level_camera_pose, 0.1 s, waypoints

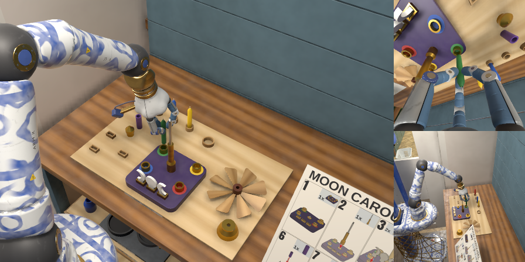R -70 792 776, 23 97 13, 16 -17 97, 9, tips 0 -10 146, 11 7 146, -12 7 145. Camera 921, 2 72 69, 100 -3 0
R483698444523597513516483597009t500500500i500500500m500500500

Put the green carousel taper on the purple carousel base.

R483699443523597512517484597000t500511494i485492491m513493492
